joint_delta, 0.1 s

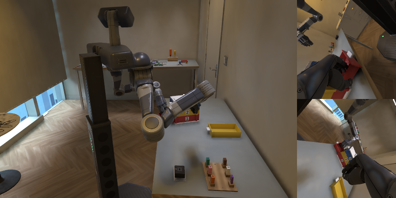R joints 101 61 -77 108 110 -86 -94, 359 -308 1092, 42 13 -90, -4 99 13, 0, tips 15 42 124, 21 51 126, 5 50 125, -12 51 122, -28 53 109. L joints 62 37 -82 80 86 -81 -119, 418 129 885, 28 -31 -91, 54 84 -12, 28, tips 15 -25 125, 21 -68 125, 4 -68 125, -13 -69 122, -28 -71 110. Torso joints 691. Base. Camera -319 -1100 1570, 41 84 -36, 89 -46 -4

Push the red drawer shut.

R500500501500501500501500t501503499i499497499m500499500r500500500l500501500 L513514491528511495522499t500500500i500500500m501500500r500500500l500501500 B500500500
